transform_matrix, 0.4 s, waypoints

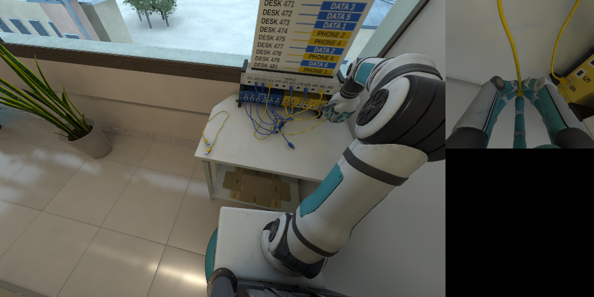R 591 -284 127, 14 -23 -96, 79 -55 25, 17, tips 0 -12 145, 12 -3 145, 8 10 146, -15 20 146, -12 -5 146. Base. Camera 15 192 616, 58 6 -81, 9 -100 0
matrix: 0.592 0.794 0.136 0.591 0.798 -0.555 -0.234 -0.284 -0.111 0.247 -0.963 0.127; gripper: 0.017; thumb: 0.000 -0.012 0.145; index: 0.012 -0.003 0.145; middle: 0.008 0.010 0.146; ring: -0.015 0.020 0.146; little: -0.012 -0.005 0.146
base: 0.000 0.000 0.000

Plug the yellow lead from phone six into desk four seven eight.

matrix: 0.343 0.883 0.321 0.586 0.934 -0.286 -0.213 -0.212 -0.096 0.373 -0.923 0.179; gripper: 0.002; thumb: 0.000 0.001 0.137; index: -0.008 0.002 0.132; middle: -0.006 -0.009 0.131; ring: -0.003 0.004 0.135; little: 0.008 0.002 0.133
